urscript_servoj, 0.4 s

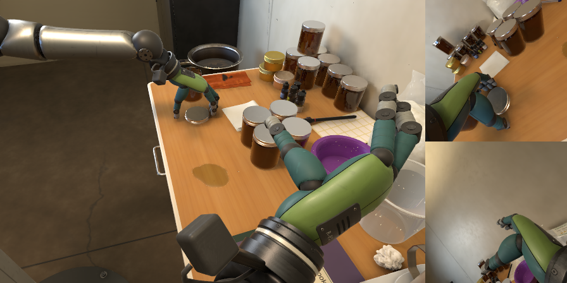R joints -7 42 -11 100 26 24 89, 539 -277 1000, 55 83 9, 75 -54 38, 96, tips 15 -12 123, 21 106 124, 4 106 125, -13 107 122, -28 104 102. L joints 21 19 -33 76 21 -49 10, 586 153 700, 0 0 -100, -96 29 0, 87, tips 15 5 124, 21 -97 125, 4 -97 125, -12 -97 122, -27 -94 107. Camera 314 -427 1181, 36 64 -68, 87 -49 1
servoj([-0.1151, 0.7313, -0.1864, 1.7527, 0.4515, 0.4189, 1.5481]) # right
rq_move(0) # right
set_thumb([0.015, -0.012, 0.123]) # right
set_index([0.021, 0.106, 0.124]) # right
set_middle([0.004, 0.106, 0.125]) # right
set_ring([-0.013, 0.107, 0.122]) # right
set_little([-0.028, 0.104, 0.102]) # right
servoj([0.3749, 0.3297, -0.5717, 1.3304, 0.3625, -0.8596, 0.1787]) # left
rq_move(23) # left
set_thumb([0.015, 0.005, 0.124]) # left
set_index([0.021, -0.097, 0.125]) # left
set_middle([0.004, -0.097, 0.125]) # left
set_ring([-0.012, -0.097, 0.122]) # left
set_little([-0.027, -0.094, 0.107]) # left

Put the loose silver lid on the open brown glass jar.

servoj([0.3753, 0.3322, -0.5709, 1.3331, 0.3652, -0.8616, 0.1778]) # left
rq_move(42) # left
set_thumb([0.015, -0.001, 0.124]) # left
set_index([0.021, -0.093, 0.125]) # left
set_middle([0.004, -0.095, 0.124]) # left
set_ring([-0.012, -0.094, 0.122]) # left
set_little([-0.027, -0.090, 0.109]) # left
